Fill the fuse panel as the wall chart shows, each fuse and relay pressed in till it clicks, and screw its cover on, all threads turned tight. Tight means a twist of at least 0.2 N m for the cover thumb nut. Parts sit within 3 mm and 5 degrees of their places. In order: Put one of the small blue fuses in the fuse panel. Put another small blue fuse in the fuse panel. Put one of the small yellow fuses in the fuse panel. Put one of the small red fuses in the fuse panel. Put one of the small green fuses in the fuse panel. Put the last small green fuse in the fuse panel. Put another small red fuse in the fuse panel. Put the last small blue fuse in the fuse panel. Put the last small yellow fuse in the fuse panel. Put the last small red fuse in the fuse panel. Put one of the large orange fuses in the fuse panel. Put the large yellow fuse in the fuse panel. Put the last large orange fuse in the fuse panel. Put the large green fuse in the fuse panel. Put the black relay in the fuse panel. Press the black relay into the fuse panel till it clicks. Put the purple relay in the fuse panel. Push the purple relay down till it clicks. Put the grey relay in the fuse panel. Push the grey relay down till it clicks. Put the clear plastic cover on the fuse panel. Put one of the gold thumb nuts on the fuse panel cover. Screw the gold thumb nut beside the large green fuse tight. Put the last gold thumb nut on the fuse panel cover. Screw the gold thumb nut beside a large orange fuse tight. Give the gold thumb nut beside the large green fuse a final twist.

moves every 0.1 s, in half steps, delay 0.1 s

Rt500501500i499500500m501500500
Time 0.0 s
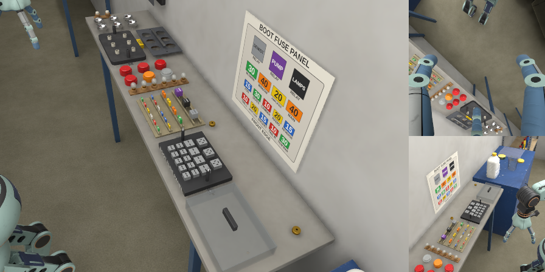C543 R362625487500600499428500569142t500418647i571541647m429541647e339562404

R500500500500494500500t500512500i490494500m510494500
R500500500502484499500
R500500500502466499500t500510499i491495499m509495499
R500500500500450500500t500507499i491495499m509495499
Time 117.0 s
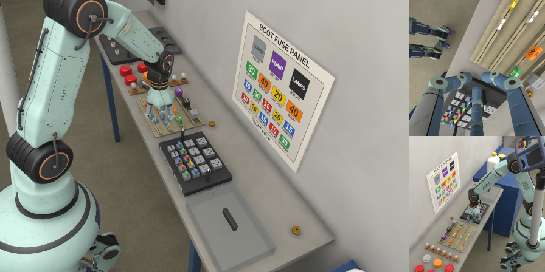C543 R466694479500600499591500542021t500481647i516509647m484509647e431574425

R453512601
R456518596
R459524591
R468528570
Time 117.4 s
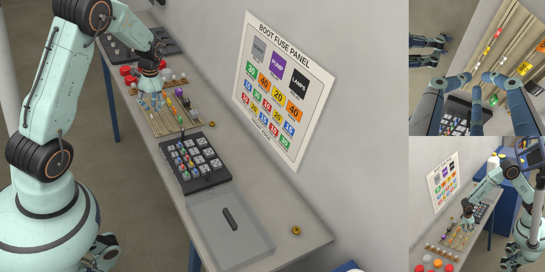C543 R456698500500600499591500542021t500481647i516509647m484509647e431580438

R478532548
R490528525
R497520508
R500510500
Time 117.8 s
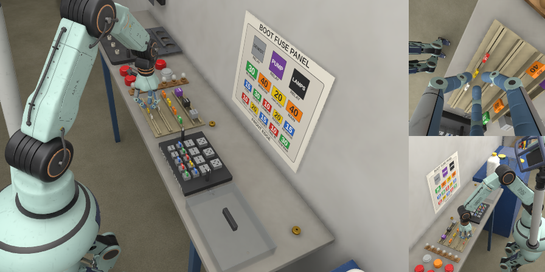C543 R453704507500600499591500542021t500481647i516509647m484509647e431585445

hold
hold
hold
R500506500
R500514500
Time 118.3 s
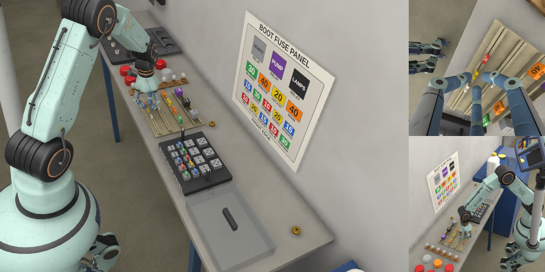C543 R453704507500600500591500542021t500481647i516509647m484509647e431585445

R500518500
R500516500
R500514500
R500510500
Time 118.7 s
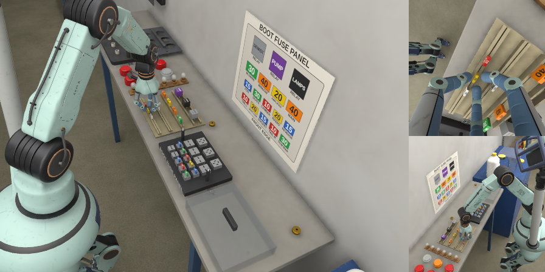C543 R453708507500600500591500542021t500481647i516509647m484509647e432586447

R500506500
hold
hold
hold
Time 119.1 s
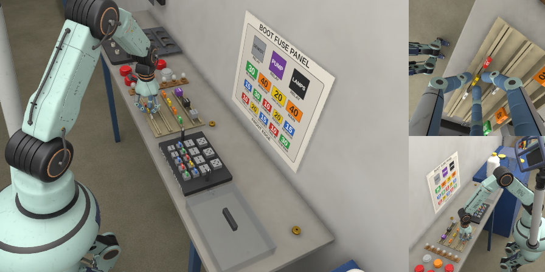C543 R453709507500600500591500542021t500481647i516509647m484509647e432587447

Rt500505500i495498500m505497500
hold
Rt500505500i495497500m505497500
Rt500505500i495497500m505497500
Rt500505500i495497500m505497500
